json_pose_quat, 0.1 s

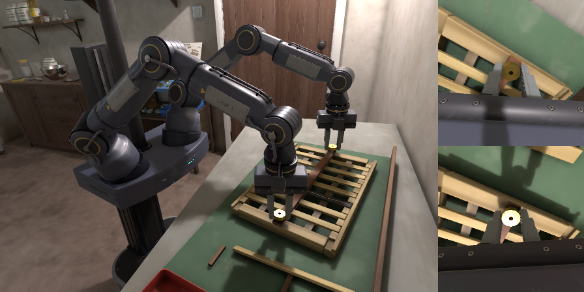R 606 -99 63, 0 0 -100, -89 -45 0, 27. L 622 290 63, 0 0 -100, 90 43 0, 27. Base. Camera 804 -559 506, -55 70 -46, 81 58 -9
{"right": {"position": [0.606, -0.099, 0.063], "rotation": [0.000, -0.852, 0.524, -0.001], "gripper": 0.027}, "left": {"position": [0.622, 0.290, 0.063], "rotation": [0.001, 0.536, 0.844, -0.002], "gripper": 0.027}, "base": [0.000, 0.000, 0.000]}

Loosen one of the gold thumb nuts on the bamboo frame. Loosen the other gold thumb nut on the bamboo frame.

{"right": {"position": [0.607, -0.100, 0.062], "rotation": [0.000, -0.962, 0.274, -0.001], "gripper": 0.013}, "left": {"rotation": [0.001, 0.286, 0.958, -0.002], "gripper": 0.013}}
